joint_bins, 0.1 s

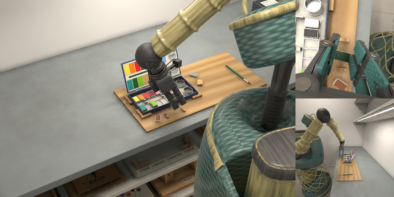R joints 141 -3 56 116 -50 -72 -8, 490 97 833, 5 -44 -90, -100 -9 -1, 29. Torso joints 419. Camera -638 466 1827, 75 -18 -64, -23 -97 -1

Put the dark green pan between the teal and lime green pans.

126 125 130 121 127 126 121 46 128
